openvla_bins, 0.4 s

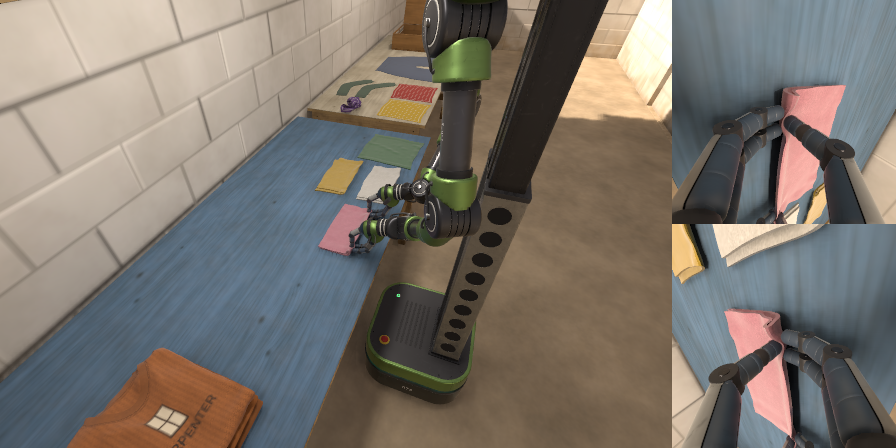R 148 -52 1394, -50 49 72, 78 61 13, 0, tips 0 -11 146, 12 6 147, -12 6 146. L 69 80 1250, -50 49 72, -78 -61 -12, 0, tips 0 8 146, 12 -8 147, -12 -9 147. Base. Camera 1725, -2 -75 -67

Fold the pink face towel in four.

129 128 128 128 128 128 0 128 128 128 128 128 128 128 128 128 128 128 128 128 128 128 0 128 128 128 128 128 128 128 128 128 128 128 128
